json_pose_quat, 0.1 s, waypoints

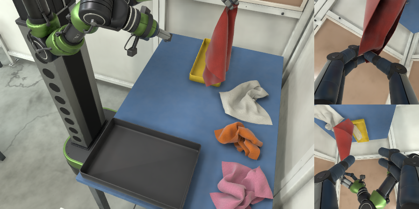R 431 -143 449, 7 70 -71, -100 8 -3, 45, tips 0 -32 146, 12 31 147, -12 31 147. L 612 119 463, 79 1 -62, -28 90 -35, 0, tips 0 4 142, 12 -6 145, -12 -6 145. Base. Camera 676 -757 892, -24 61 -75, 93 37 0
{"right": {"position": [0.431, -0.143, 0.449], "rotation": [0.289, -0.632, 0.674, 0.251], "gripper": 0.045, "thumb": [0.000, -0.032, 0.146], "index": [0.012, 0.031, 0.147], "middle": [-0.012, 0.031, 0.147]}, "left": {"position": [0.612, 0.119, 0.463], "rotation": [0.427, -0.206, 0.875, -0.097], "gripper": 0.000, "thumb": [0.000, 0.004, 0.142], "index": [0.012, -0.006, 0.145], "middle": [-0.012, -0.006, 0.145]}, "base": [0.000, 0.000, 0.000]}

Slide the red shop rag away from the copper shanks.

{"right": {"position": [0.430, -0.140, 0.450], "rotation": [0.287, -0.634, 0.675, 0.243], "gripper": 0.046, "thumb": [0.000, -0.031, 0.146], "index": [0.012, 0.032, 0.147], "middle": [-0.012, 0.030, 0.147]}, "left": {"position": [0.611, 0.120, 0.463], "rotation": [0.424, -0.207, 0.876, -0.100], "thumb": [0.000, -0.009, 0.135], "index": [0.012, 0.007, 0.139], "middle": [-0.012, 0.006, 0.139]}, "base": [-0.002, -0.035, 0.000]}
